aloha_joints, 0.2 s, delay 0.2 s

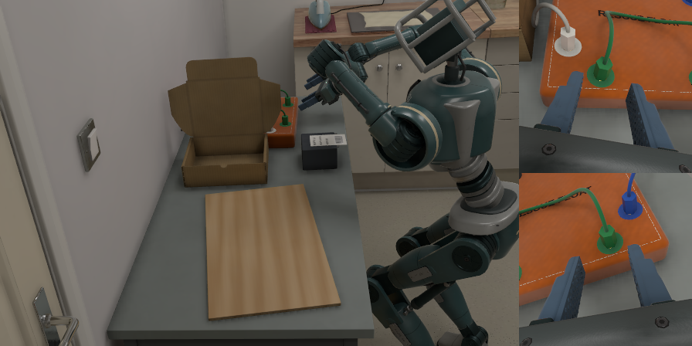R joints 115 44 -113 104 -117 35 54, 610 -120 942, 75 38 -54, 45 -89 -1, 42. L joints 127 1 -120 101 -108 85 122, 524 29 935, 77 35 -54, 41 -91 0, 42. Torso joints 230. Base. Camera -611 1536 1730, 59 -65 -49, -76 -64 -7
[2.224, 0.015, -2.090, 1.767, -1.889, 1.485, 2.137, 0.39, 2.005, 0.769, -1.977, 1.811, -2.047, 0.606, 0.941, 0.39, 0.230, 0.000, 0.000, 0.000]

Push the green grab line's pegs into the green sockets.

[2.319, 0.028, -1.988, 1.764, -1.786, 1.556, 2.058, 0.39, 2.184, 0.871, -1.959, 1.914, -1.825, 0.706, 0.806, 0.39, 0.229, 0.000, 0.000, 0.000]
